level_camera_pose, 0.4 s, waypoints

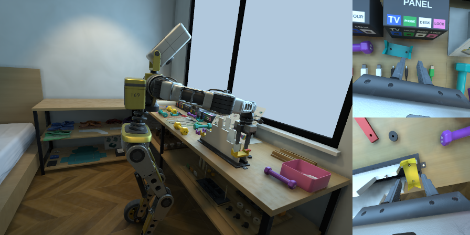R 382 355 880, -1 100 0, 41 0 -91, 52. L 253 389 1664, 41 91 10, 25 -1 -97, 31. Base. Camera 471, 2 25 97, 100 -8 0
R596589470499600500541500409052 L563597666541591510525499403031 B500500500

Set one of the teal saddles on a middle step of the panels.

L570611669540591512528500404031
